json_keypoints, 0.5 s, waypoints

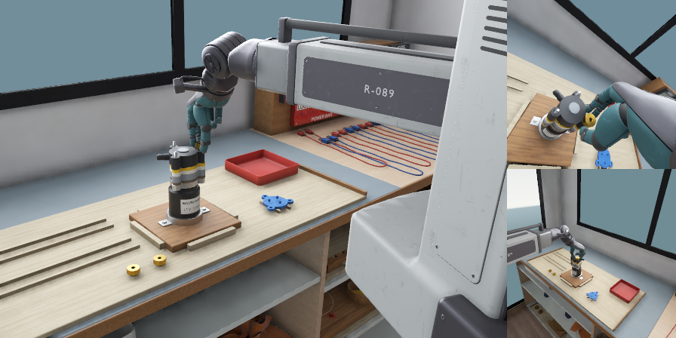R 618 290 200, -1 0 -100, 100 8 -1, 27, tips 16 27 122, 23 69 123, 6 68 123, -9 30 74, -18 30 65. Base. Camera -399 533 572, 87 -31 -38, -32 -95 3
{"arm": {"points": [619.3, 290.8, 319.7, 594.1, 288.5, 200.1, 640.9, 292.4, 199.4], "thumb": [15.5, 26.7, 121.7], "index": [23.4, 69.1, 123.3], "middle": [6.1, 68.2, 122.5], "ring": [-8.6, 29.6, 74.0], "little": [-17.7, 30.4, 64.6]}, "base": [0.0, 0.0, 0.000]}

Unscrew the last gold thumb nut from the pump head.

{"arm": {"points": [620.2, 291.3, 322.0, 610.8, 311.7, 201.8, 631.4, 269.5, 202.2], "thumb": [14.5, 26.7, 121.7], "index": [23.5, 68.6, 122.6], "middle": [6.1, 69.2, 122.5], "ring": [-8.3, 31.2, 76.9], "little": [-17.8, 32.8, 70.7]}, "base": [-0.1, -0.2, 0.000]}
